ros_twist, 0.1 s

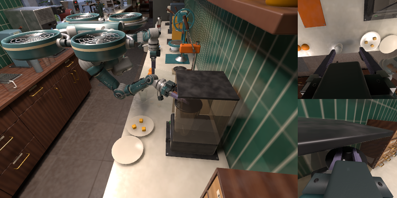R 546 -344 357, 84 -53 -13, -53 -85 -1, 31. L 349 -19 340, 0 0 -100, 0 -100 0, 80. Camera 424 -892 798, -10 77 -63, 99 11 -3

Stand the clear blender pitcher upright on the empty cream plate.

right_twist: {linear: {x: -0.003, y: 0.020, z: -0.001}, angular: {x: 0.02, y: 0.01, z: 0.69}}
right_gripper: {position: 0.000}
left_twist: {linear: {x: 0.000, y: 0.000, z: 0.000}, angular: {x: 0.00, y: 0.00, z: 0.00}}
left_gripper: {position: 0.080}
